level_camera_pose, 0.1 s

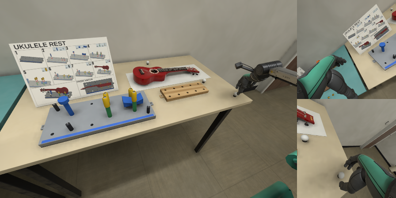R 558 424 559, 0 100 -1, 50 1 86, 47, tips 15 16 124, 24 78 125, 6 77 125, -10 40 66, -22 39 60. L -527 149 139, 1 100 0, 34 0 -94, 96, tips 15 12 123, 21 -106 124, 4 -106 125, -13 -107 122, -28 -104 102. Base. Head -20 36. Camera 473, 3 68 73, 100 -4 0
R639606390500600499550501586047t500500500i500500500m500500500r500500500l500500500 L368537285501600500534500406096t500500500i500500500m500500500r500500500l500500500 B500500500 E500500

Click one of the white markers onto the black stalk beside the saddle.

R640607390500600499550501586045t500503500i500498500m500498500
